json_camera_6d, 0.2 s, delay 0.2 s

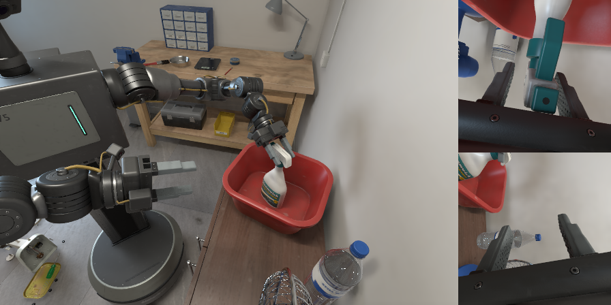R -86 55 458, 91 -8 41, 22 -76 -62, 61. L 183 19 729, 46 87 -18, 85 -36 39, 52. Camera 767, 1 -72 -69
{"right": {"position": [-0.086, 0.055, 0.458], "rotation": [-0.358, -0.648, 0.672, 0.216, -0.758, -0.616], "gripper": 0.061}, "left": {"position": [0.183, 0.019, 0.729], "rotation": [-0.276, 0.333, 0.902, 0.846, -0.362, 0.392], "gripper": 0.052}}

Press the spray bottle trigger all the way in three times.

{"right": {"position": [-0.086, 0.055, 0.458], "rotation": [-0.359, -0.648, 0.672, 0.214, -0.758, -0.616], "gripper": 0.061}, "left": {"position": [0.168, -0.010, 0.736], "rotation": [-0.276, 0.333, 0.902, 0.846, -0.361, 0.393], "gripper": 0.067}}
